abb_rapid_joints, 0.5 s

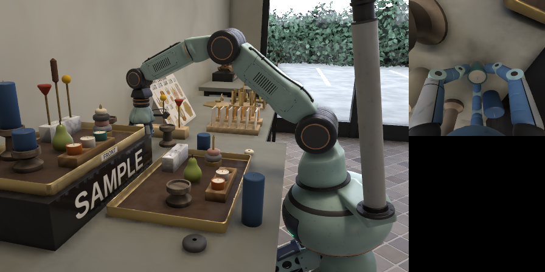R joints 28 33 72 6 64 -87, 520 -268 30, 0 0 -100, 54 84 0, 32, tips 0 -23 146, 21 12 146, -21 12 146. Torso joints 110. Base. Camera 391 941 428, -8 -95 -29, -100 8 1
MoveAbsJ [27.6,33.0,71.9,6.3,64.5,-87.1], vmax, fine, tool0;
g_MoveTo 31.7;
Set_thumb [0.0,-22.9,146.1];
Set_index [20.9,12.1,146.1];
Set_middle [-21.1,12.3,146.1];
Set_torso [110.3];
Set_base [0.0,0.0,0.0];

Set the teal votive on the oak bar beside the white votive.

MoveAbsJ [27.6,28.6,72.5,6.1,68.2,-86.6], vmax, fine, tool0;
g_MoveTo 16.7;
Set_thumb [0.0,-13.1,142.0];
Set_index [7.6,4.6,139.8];
Set_middle [-8.0,4.7,139.8];
